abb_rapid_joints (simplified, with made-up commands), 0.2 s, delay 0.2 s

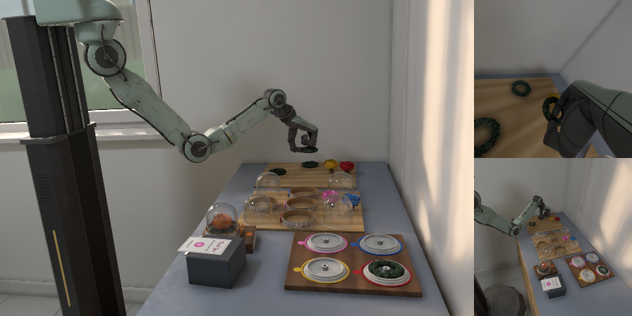R joints -35 32 86 -1 -81 2, 638 411 111, 0 0 -100, 84 55 0, 3, tips 23 39 128, 24 69 131, 8 54 78, -13 51 69. Torso joints 640. Base. Camera 750 -1186 550, -22 94 -27, 97 21 -8
MoveAbsJ [-35.0,32.4,85.9,-1.0,-81.1,1.5], v10, fine, tool0;
g_MoveTo 2.6;
Set_thumb [22.5,39.5,128.0];
Set_index [24.4,68.9,130.5];
Set_middle [8.0,53.6,78.0];
Set_ring [-13.3,50.7,69.2];
Set_torso [640.2];
Set_base [0.0,0.0,0.0];

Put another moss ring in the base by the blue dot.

MoveAbsJ [-27.7,30.2,90.8,-0.5,-84.0,1.0], v300, fine, tool0;
g_MoveTo 0.0;
Set_thumb [23.2,42.3,127.1];
Set_index [25.1,65.5,128.9];
Set_middle [8.0,53.1,78.6];
Set_ring [-13.3,50.4,69.6];
Set_base [0.1,0.0,0.0];
